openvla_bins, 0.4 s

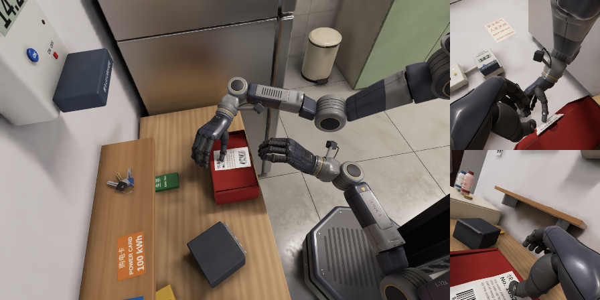R -36 32 782, -10 95 30, -59 19 -78, 69, tips 16 5 124, 21 89 125, 4 89 125, -12 90 121, -28 91 108. L 123 9 767, -85 10 51, 44 66 61, 29, tips 15 -25 124, 21 -69 126, 4 -69 125, -12 -70 121, -28 -71 110. Base. Camera 768, -7 -58 -81

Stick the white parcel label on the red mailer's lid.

118 128 127 128 128 128 191 128 128 128 128 128 128 128 128 128 128 128 128 128 128 128 151 168 79 131 142 92 132 128 133 128 128 122 128 128 122 128 128 122 128 128 122 128 128 128 128
